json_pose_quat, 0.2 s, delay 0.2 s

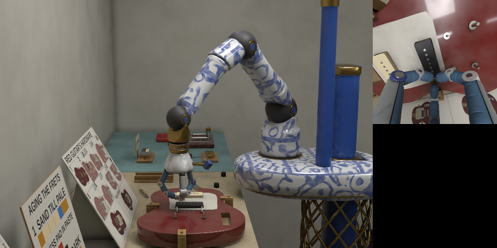R 420 336 78, 0 -1 -100, 73 69 -1, 13, tips 0 -11 132, 9 5 132, -19 10 132. Base. Camera 387 1869 600, 1 -98 -19, -100 -1 -1
{"arm": {"position": [0.420, 0.336, 0.078], "rotation": [0.001, 0.395, 0.919, -0.004], "gripper": 0.013, "thumb": [0.000, -0.011, 0.132], "index": [0.009, 0.005, 0.132], "middle": [-0.019, 0.010, 0.132]}, "base": [0.000, 0.000, 0.000]}

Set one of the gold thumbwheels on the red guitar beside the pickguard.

{"arm": {"position": [0.421, 0.379, 0.076], "rotation": [0.000, 0.423, 0.906, -0.002], "gripper": 0.000, "thumb": [0.000, -0.010, 0.131], "index": [0.006, 0.003, 0.130], "middle": [-0.015, 0.009, 0.130]}}
